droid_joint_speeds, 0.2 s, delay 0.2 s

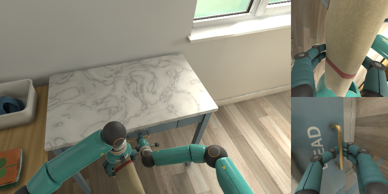R joints 114 28 -97 78 27 -64 -79, 710 38 739, 83 4 -56, -56 -3 -83, 0, tips 0 -5 144, 12 7 145, -12 7 145. L joints 133 69 -65 106 -64 106 0, 453 151 1009, 0 0 -100, 30 -95 0, 65, tips 0 43 146, 12 -37 146, -12 -40 147. Torso joints 331. Base. Camera 135 124 1748, 65 -14 -75, -21 -98 0

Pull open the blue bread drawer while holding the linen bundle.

[0.00, 0.03, -0.01, 0.15, -0.04, -0.11, 0.07, 1.00, 0.000, 0.000, 0.000, 0.000, 0.000, 0.000, 0.000, 0.000, 0.000, 0.11, -0.03, -0.16, -0.08, -0.03, -0.09, 0.15, 0.61, 0.000, 0.000, 0.000, 0.000, 0.000, 0.000, 0.000, 0.000, 0.000, -0.002, 0.000, 0.000, 0.00]
